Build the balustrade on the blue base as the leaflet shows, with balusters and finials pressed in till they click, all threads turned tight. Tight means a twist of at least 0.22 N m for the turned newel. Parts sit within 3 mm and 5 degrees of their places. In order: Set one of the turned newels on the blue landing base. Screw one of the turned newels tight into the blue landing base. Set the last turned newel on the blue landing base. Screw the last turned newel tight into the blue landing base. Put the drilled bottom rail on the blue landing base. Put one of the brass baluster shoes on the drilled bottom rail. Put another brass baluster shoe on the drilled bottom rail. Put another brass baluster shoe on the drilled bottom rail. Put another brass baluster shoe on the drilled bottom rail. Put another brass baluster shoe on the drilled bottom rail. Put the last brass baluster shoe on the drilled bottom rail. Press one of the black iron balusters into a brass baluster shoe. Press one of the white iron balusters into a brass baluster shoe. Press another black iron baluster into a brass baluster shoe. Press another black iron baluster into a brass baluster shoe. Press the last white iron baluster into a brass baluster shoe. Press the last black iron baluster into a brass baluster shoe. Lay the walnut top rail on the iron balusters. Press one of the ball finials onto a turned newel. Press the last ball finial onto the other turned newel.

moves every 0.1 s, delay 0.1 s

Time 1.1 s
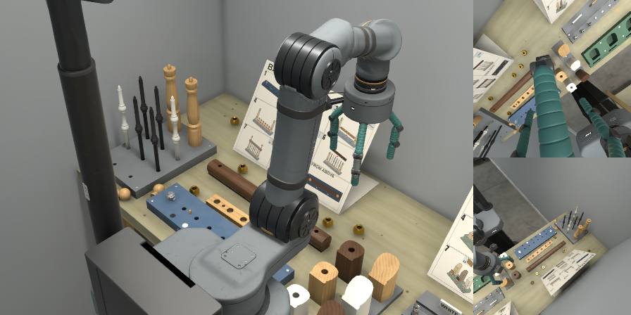C539 R563718515501600500569499428128e525631471

hold
B500503503
B500510512
B500519525
B501529538
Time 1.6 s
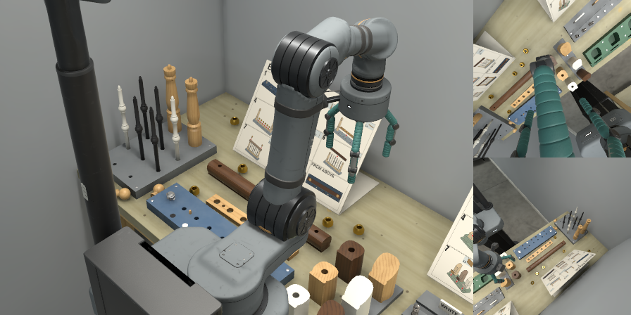C539 R559718518501600501571500429128e523631473

B502538549
B503546557
B506552565
B510557571
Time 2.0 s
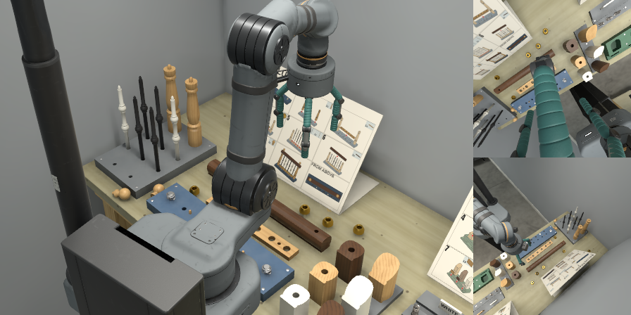C539 R531718542501600500581500441128e505631490

B513558574
B516560576
B519558576
B523555574
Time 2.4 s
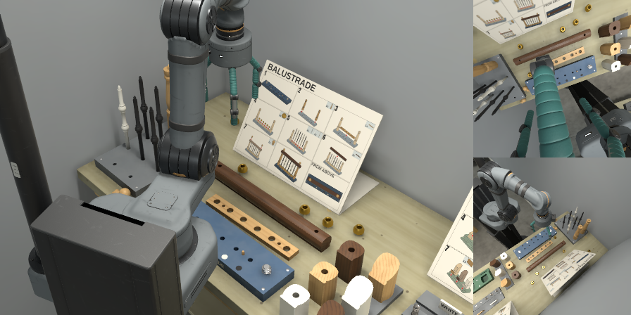C539 R487718574501600500592499461128e474631516

B524549568
B523543561
B522536554
B519528543
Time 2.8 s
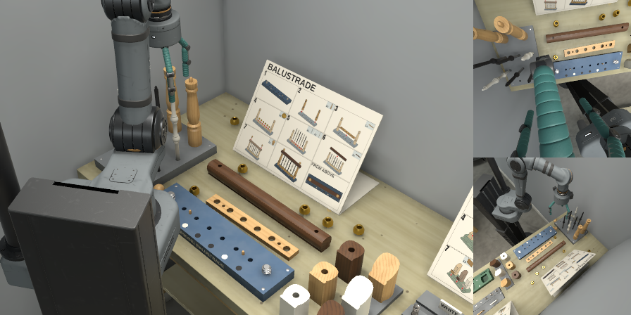C539 R447718597501600500598499480128e444631537

B514520532
B507509520
B501501508
hold
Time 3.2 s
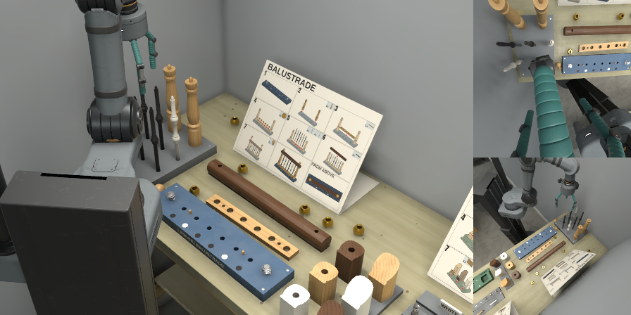C539 R430718604501600500599499489128e429631546

hold
hold
hold
hold
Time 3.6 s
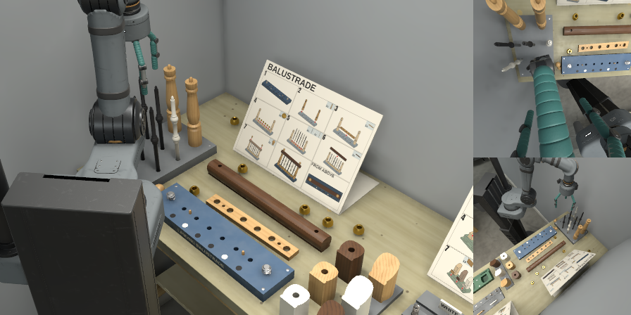C539 R431718603501600501599499489128e430631545

hold
R508503508500492500460
R515506518500484500460
R522510527500476500460
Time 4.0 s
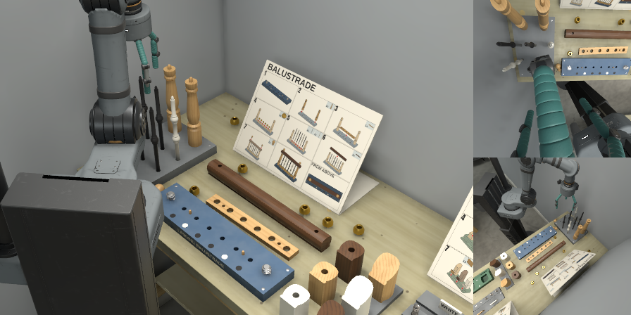C539 R433719605501600501600499497126e431631547

R527512532500471501460
R530512534500469501460
R531512535501467500460
R530512536501467500460
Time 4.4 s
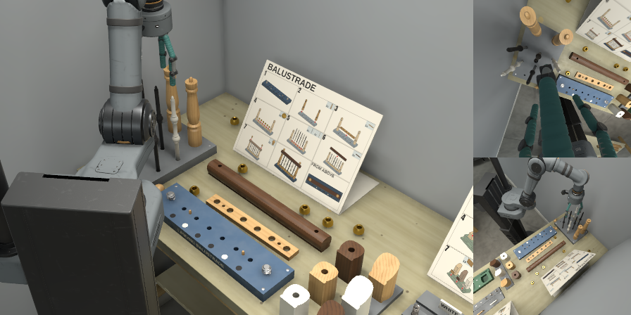C539 R445723619500600499592500540094e438636561

R529512536501468500468
R529512534501469500500
R527512532501471500500
R521511525501477500500
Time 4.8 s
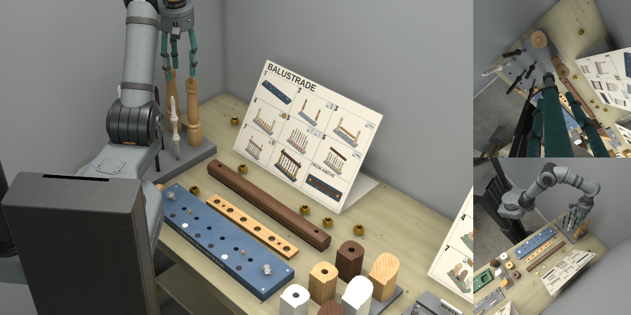C539 R458729634500600499563501578058e447645576

R515511518501484500500
R508511510501491500500
R503511504
R501506501501499500500
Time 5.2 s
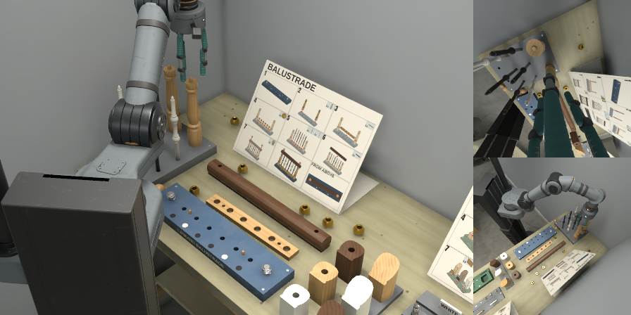C539 R463734641500600499545501589058e452654584

hold
R500500500
hold
hold
hold
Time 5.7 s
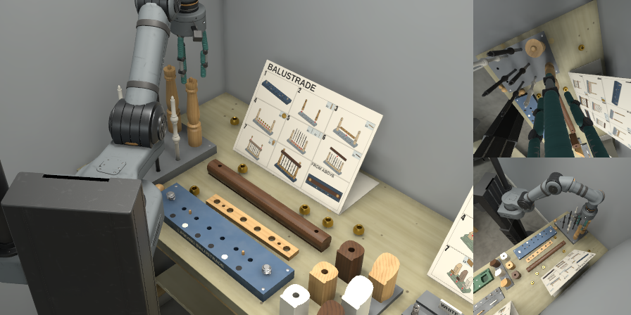C539 R463735641500600500545501589058e452654584

hold
R501508500
R502518499
R502523499
R502522500501501500470
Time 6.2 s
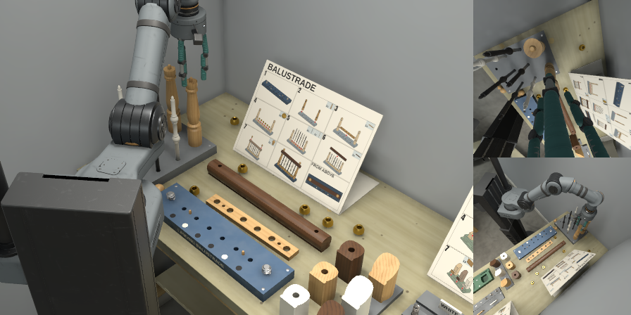C539 R464740640500600499545501589058e453655585

R501517500
R501512499
R501506500
R501502500
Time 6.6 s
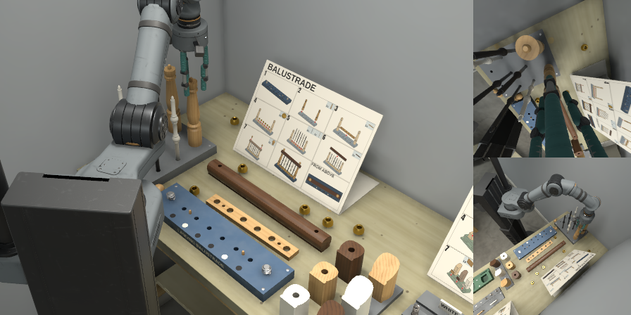C539 R464747640500600500546500589044e453656585

R500500500
hold
hold
hold
